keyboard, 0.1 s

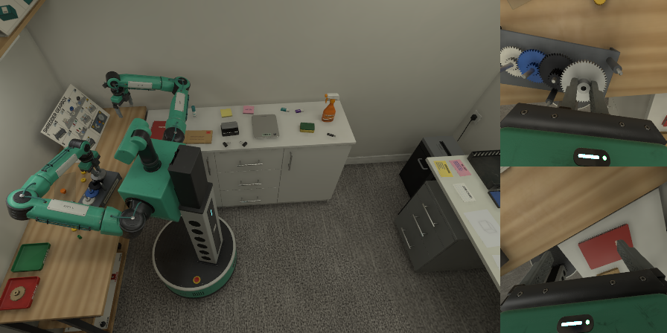R -750 1192 1362, -1 100 0, 28 0 96, 110. L -826 1275 950, 0 100 0, 20 0 98, 20. Base. Camera 1406, 0 79 61, 100 0 0

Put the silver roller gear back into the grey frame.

L> f5 x20
